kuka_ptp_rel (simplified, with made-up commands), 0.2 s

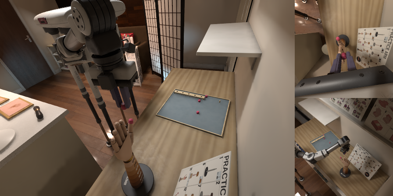R joints 67 112 -79 60 -75 110 -115, 735 -341 441, 1 1 -100, 92 38 1, 17. Torso joints 663. Base. Camera 1012 -512 680, -57 56 -60, 76 63 -14

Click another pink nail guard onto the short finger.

PTP_REL {A1 -3.08, A2 -0.57, A3 -2.38, A4 -10.78, A5 -3.05, A6 -0.12, A7 -8.29}
GRIP(0.0)
